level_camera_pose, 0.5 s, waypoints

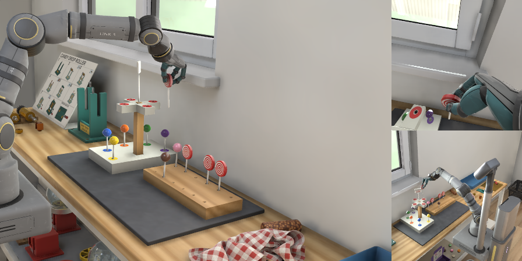R -67 242 1458, -23 83 51, 94 5 35, 9, tips 12 25 105, 17 44 106, 4 48 105. Base. Camera 546, 1 26 96, 100 -5 0
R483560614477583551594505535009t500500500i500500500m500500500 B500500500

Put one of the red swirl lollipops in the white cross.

R470558634472582550590505543000t502505499i500500498
